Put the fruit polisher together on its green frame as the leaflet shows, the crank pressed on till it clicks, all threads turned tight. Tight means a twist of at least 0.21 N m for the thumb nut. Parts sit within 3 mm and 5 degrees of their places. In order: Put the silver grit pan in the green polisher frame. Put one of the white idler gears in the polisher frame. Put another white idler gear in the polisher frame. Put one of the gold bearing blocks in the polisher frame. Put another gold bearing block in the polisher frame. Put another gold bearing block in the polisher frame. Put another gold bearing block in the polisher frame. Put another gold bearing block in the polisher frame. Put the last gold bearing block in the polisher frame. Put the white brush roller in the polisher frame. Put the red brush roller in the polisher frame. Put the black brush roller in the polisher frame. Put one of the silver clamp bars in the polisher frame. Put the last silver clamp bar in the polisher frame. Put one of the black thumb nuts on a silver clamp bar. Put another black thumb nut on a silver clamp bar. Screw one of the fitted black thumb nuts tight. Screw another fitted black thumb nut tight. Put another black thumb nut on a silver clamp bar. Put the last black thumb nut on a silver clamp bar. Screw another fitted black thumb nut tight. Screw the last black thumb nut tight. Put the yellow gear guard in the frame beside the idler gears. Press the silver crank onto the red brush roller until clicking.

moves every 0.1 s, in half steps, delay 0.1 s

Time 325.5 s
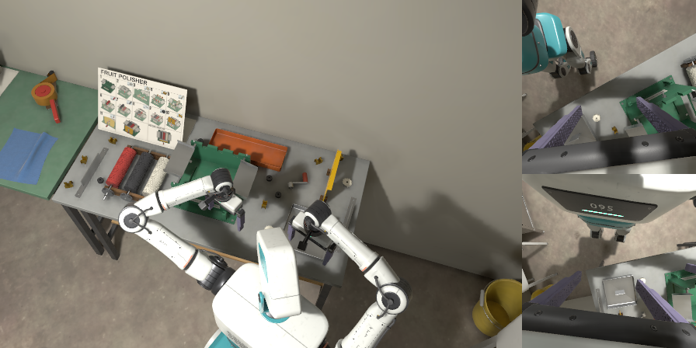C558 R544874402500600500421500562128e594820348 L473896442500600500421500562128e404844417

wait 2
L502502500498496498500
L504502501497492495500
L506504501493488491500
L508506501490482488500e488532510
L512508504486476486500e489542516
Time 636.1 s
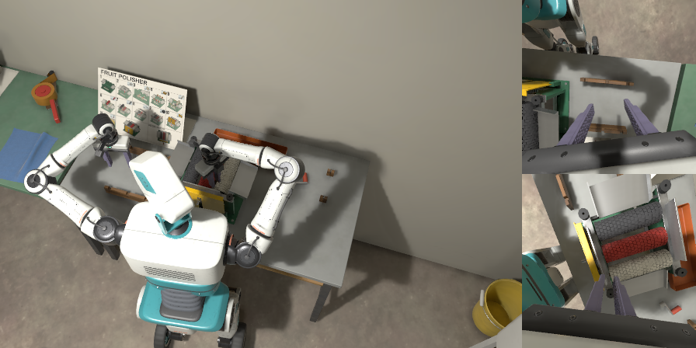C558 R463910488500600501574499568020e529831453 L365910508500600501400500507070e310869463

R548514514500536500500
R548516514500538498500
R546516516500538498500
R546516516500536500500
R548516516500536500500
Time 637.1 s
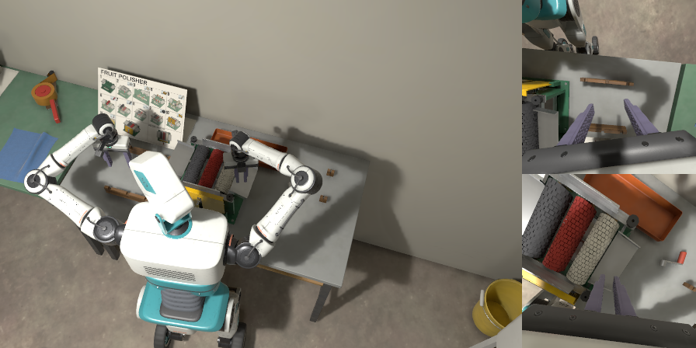C558 R487919496500600501600500506020e541835446 L365910508500600501400500507070e311869463

R546518516500536498500
R546518516500536498500e523524496
R546518514500536500500e527528494
R548520514500538500500e527530494
R548520514500538500500e525532496
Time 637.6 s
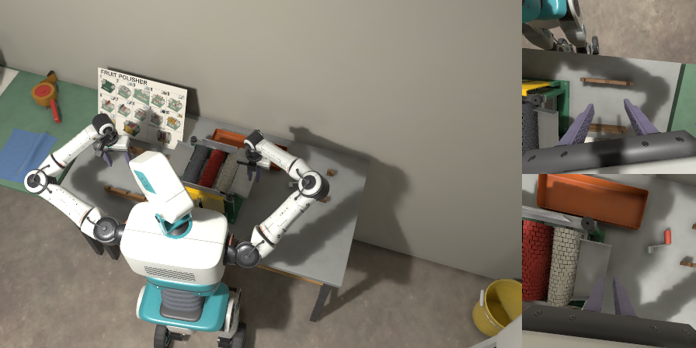C558 R500924500500600501596500472020e547840444 L365910508500600501400500507070e311869463

R546518516500536500500e521526493
R546518516500536500500e521528493
R546518516500536498500e519530497
R548518516500536498500e515522494
R548518516500536500500
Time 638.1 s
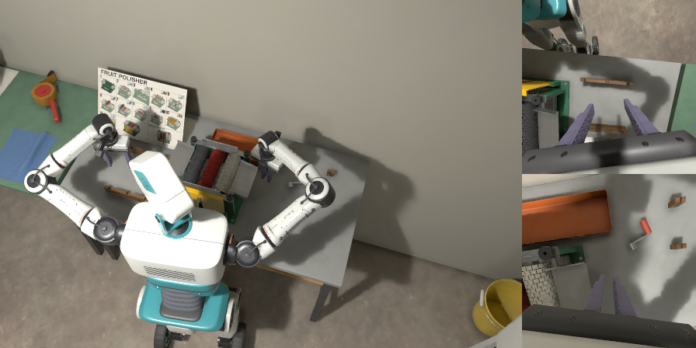C558 R514929505500600500578500438020e554849442 L365910508500600501400500507070e310869463

R546520514500538500500e515524494
R546522514500538500500e515528496
R548520514500536500500
R546520516500536498500
R546522516500536498500
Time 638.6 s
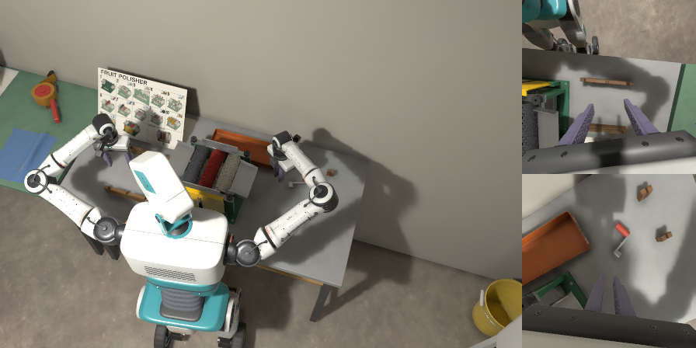C558 R527935509500600500551500414020e557854441 L365910508500600501400500507070e311869463

R548524516500536500500e508520499
R548524514502538500500e510526500
R546526514500536500500e508524499
R542526513500534498500
R538526512500530498500
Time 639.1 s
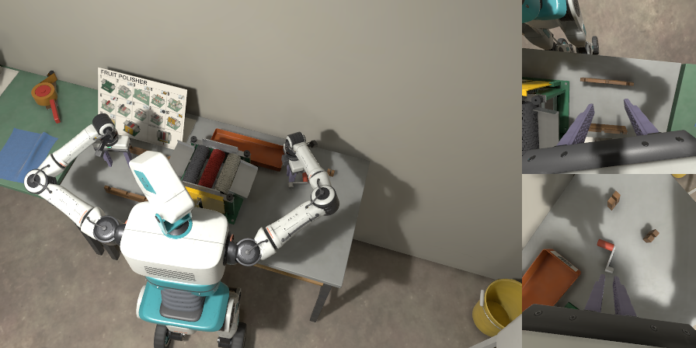C558 R539941513500600500522500403020e559859441 L365910508500600501400500507070e311869463

R531526511502524500500
R523528508502518500500
R517524505500512500500
R508514503500506500500
hold
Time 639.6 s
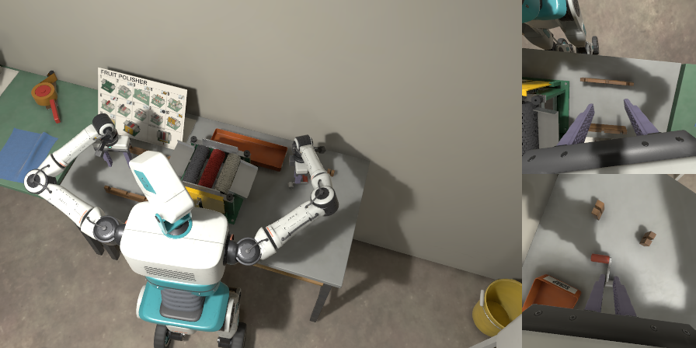C558 R546948515500600500504500400020e559863443 L365910508500600501400500507070e310869463

R498500500500500498500
hold
R500498500
hold
R500500500
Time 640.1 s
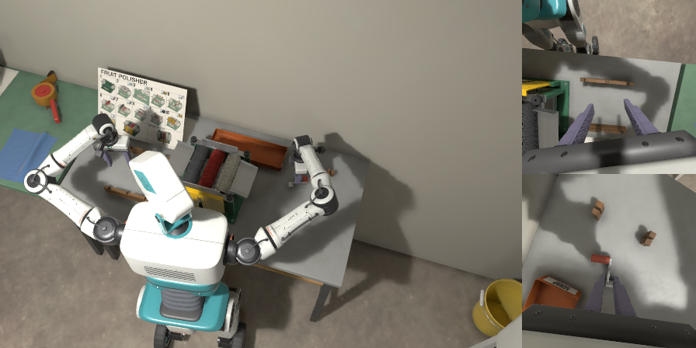C558 R546948515500600500504500400020e559863443 L365910508500600501400500507070e310869463

R500514502
R498532502500498502500
R498540502
R498540502
R500532500
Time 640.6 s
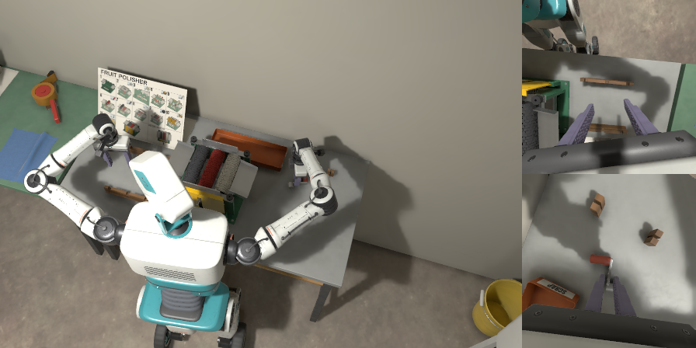C558 R545955515499600500505500400020e559865444 L365910508500600501400500507070e310869463

R500524500500500498480
R500516500
hold
R500502500
hold
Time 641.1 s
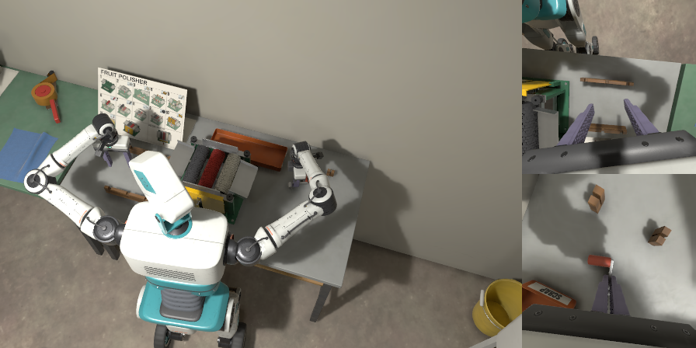C558 R545959515500600500505500400005e558867445 L365910508500600501400500507070e310869463

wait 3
R498468500500498502500
R492434497500494502500
R475414492500482500500
R460414483500472498500e498458486
R453426480500466500500
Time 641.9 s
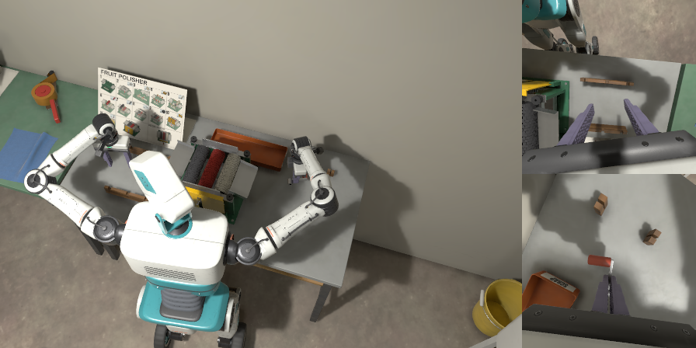C558 R543948514500600500511500401005e559863443 L365910508500600501400500507070e310869463

R449442479498464500500
R447454479498462500500
R447462479500462502500
R447466479500462502500
R447470479500462500500
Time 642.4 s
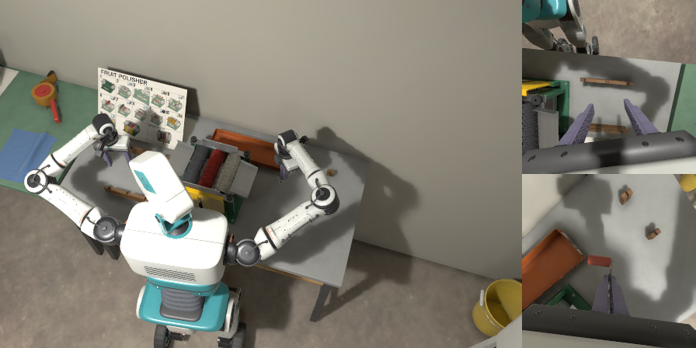C558 R529932509500600500544500410005e559856440 L365910508500600501400500507070e311869463

R447474479500462500500
R447476479500462502500
R447478479498462502500
R447480479498464500500
R447482479500464500500
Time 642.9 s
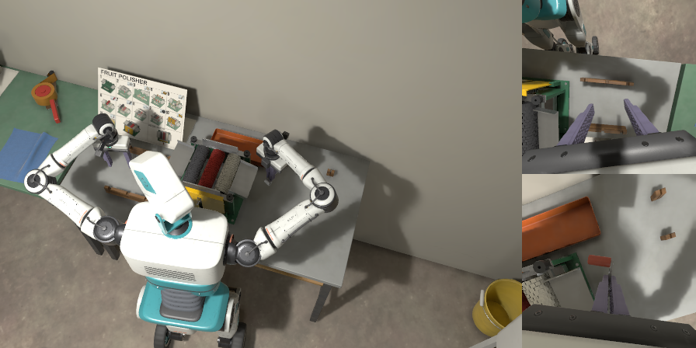C558 R514925503500600500573500432005e557853441 L365910508500600501400500507070e311869463

R445482477500462500500e487482508
R447482477500462500500
R447482479500462502500
R447482479500462502500
R447482479500462500500
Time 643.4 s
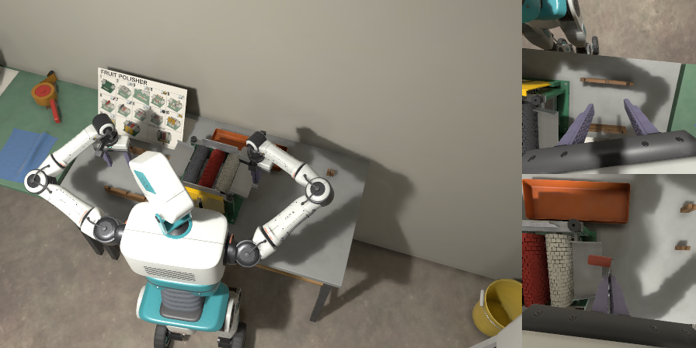C558 R500920497500600500593500462005e553849444 L365910508500600501400500507070e311869463

R447480477500462500500
R447480477500462502500
R447482479500464502500
R447482479500464500500
R447482479500462500500e471480517
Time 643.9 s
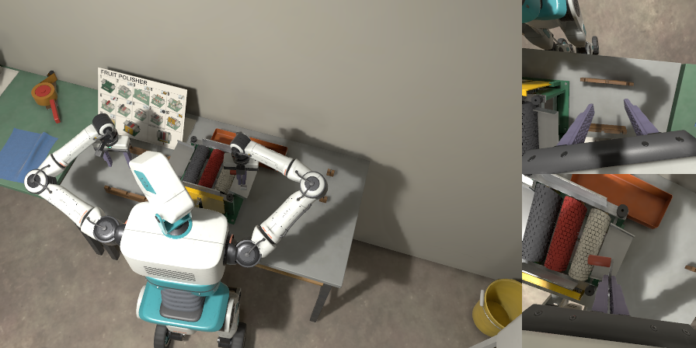C558 R484914490500600500600500501005e546845450 L365910508500600501400500507070e311869463

R447482477500462500500
R445480477500462502500
R447482479500462502500
R447482479500462502500
R447482477500462500500
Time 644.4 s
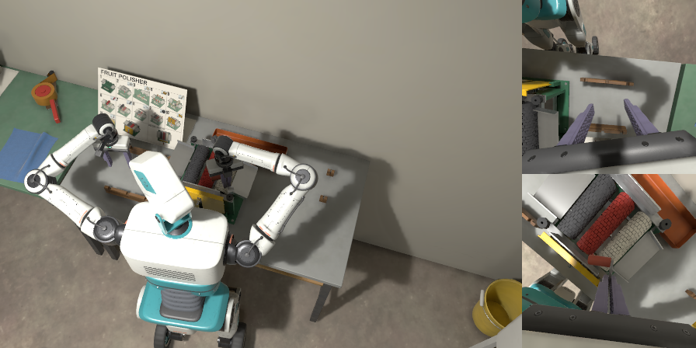C558 R469909484500600500593500537005e537841455 L365910508500600501400500507070e311869463

R447484477500462500500
R447488477500464500500
R447492479498464502500
R447496479500462502500
R447500477500462502500
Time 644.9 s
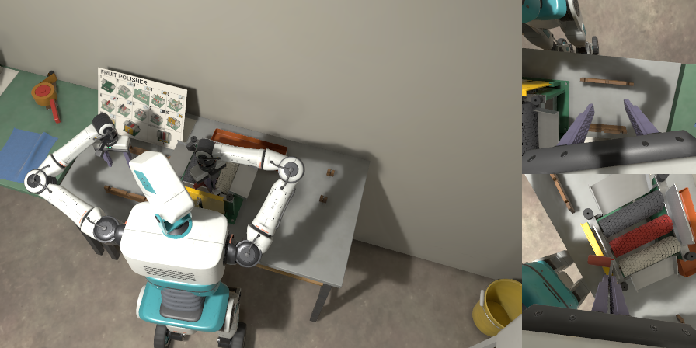C558 R454906478500600500574500567005e526839461 L365910508500600501400500507070e311869463

R447506477500462500500
R447516477500462500500e454500521
R447526477500464500500
R449546479500464502500
R452564482500468502500
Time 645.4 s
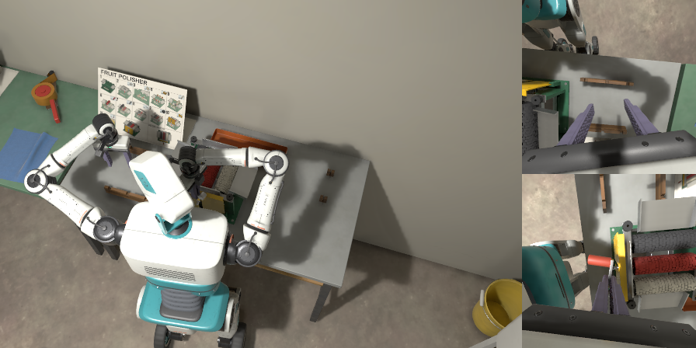C558 R441909472501600500548500587005e516839466 L365910508500600501400500507070e311869463

R466572486500476502500
R481572491500486502500
R491562494500494502500
R496546497500498500500
R500524500
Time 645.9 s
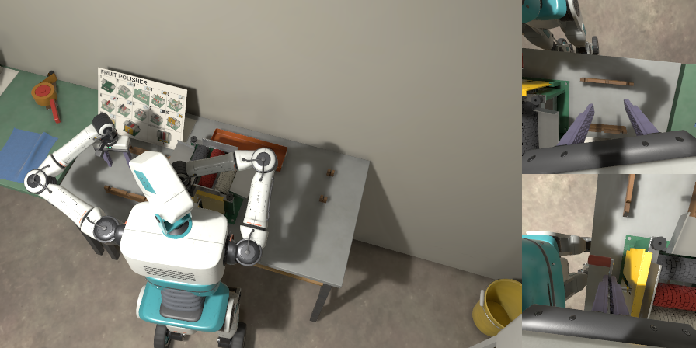C558 R433928468500600499531501595005e507848473 L365910508500600501400500507070e311869463

R500508500
hold
hold
hold
R501498506
R502500511502498500500
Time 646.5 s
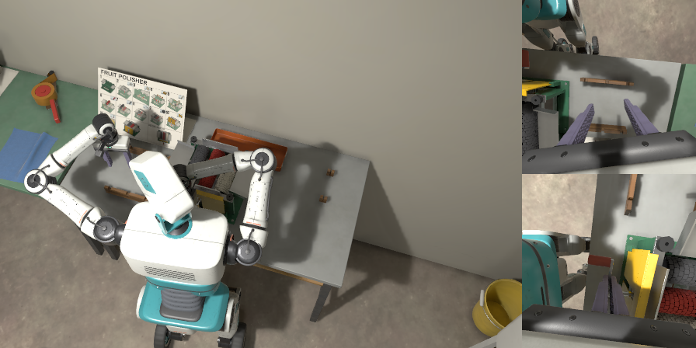C558 R433931468500600500530500595005e507849473 L365910508500600501400500507070e311869463

R504502511
R502500511
R502500511
R504500511
R504498513
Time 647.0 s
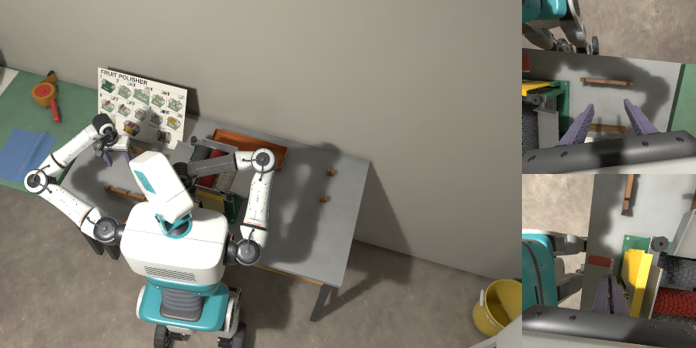C558 R434931471500600500530500596005e508850473 L365910508500600501400500507070e311869463

R502498511
R502498511
R504498511
R504498513
R504498511
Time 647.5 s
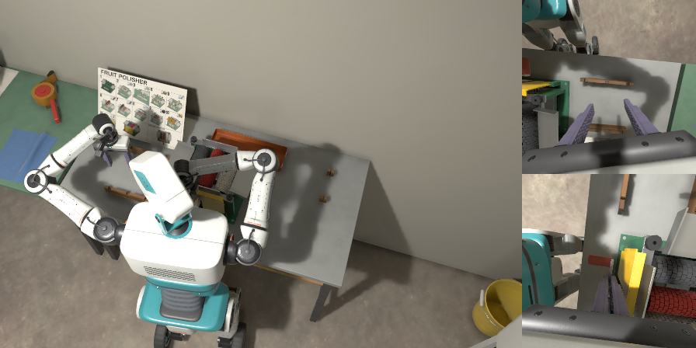C558 R435931474500600500530500596005e509851474 L365910508500600501400500507070e311869463

hold
R501498504
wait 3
R503498509
R504498513
R505498517
